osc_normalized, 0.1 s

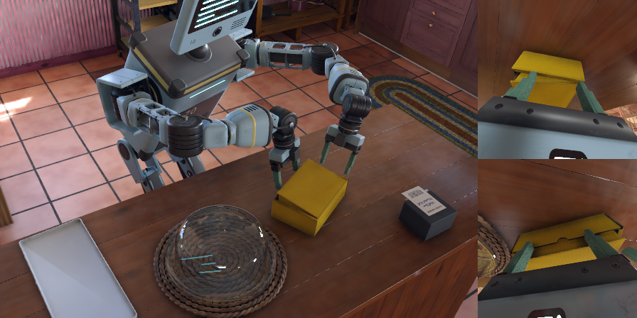R 538 -12 85, 20 4 -98, -13 99 2, 100. L 621 134 96, 4 -35 -93, 99 10 0, 78. Base. Camera 1181 -1027 1104, -50 60 -63, 74 67 5

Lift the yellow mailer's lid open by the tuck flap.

[0.004, -0.001, -0.002, -0.001, 0.000, 0.009, -0.82, -0.003, 0.000, -0.007, -0.001, -0.001, 0.013, -0.42, 0.000, 0.000, 0.000]
